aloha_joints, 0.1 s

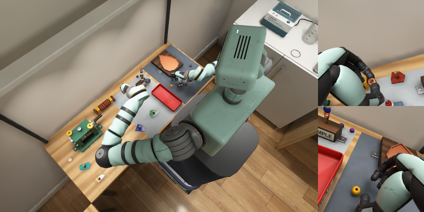R joints 19 48 -60 128 22 -81 122, 343 -124 852, 8 36 -93, 97 -22 0, 17, tips 14 19 90, 14 60 91, 6 37 62. L joints 42 54 -50 132 58 -103 134, 431 141 994, 13 -34 -93, -93 -36 0, 3, tips 15 -26 90, 15 -48 92, 6 -37 59. Torso joints 323. Base. Camera -21 432 1970, 26 -31 -91, -71 -70 3
[0.729, 0.939, -0.871, 2.299, 1.014, -1.796, 2.341, 0.04, 0.015, -0.026, 0.090, 0.015, -0.048, 0.092, 0.006, -0.037, 0.059, 0.323, 0.842, -1.039, 2.230, 0.383, -1.422, 2.128, 0.21, 0.014, 0.019, 0.090, 0.014, 0.060, 0.091, 0.006, 0.037, 0.062, 0.323, 0.000, 0.000, 0.000]

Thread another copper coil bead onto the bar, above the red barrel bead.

[0.720, 0.933, -0.877, 2.293, 0.996, -1.787, 2.337, 0.01, 0.015, -0.028, 0.090, 0.015, -0.046, 0.091, 0.005, -0.037, 0.060, 0.323, 0.842, -1.039, 2.231, 0.383, -1.422, 2.128, 0.21, 0.013, 0.019, 0.090, 0.014, 0.060, 0.091, 0.006, 0.037, 0.061, 0.323, 0.000, 0.000, 0.000]
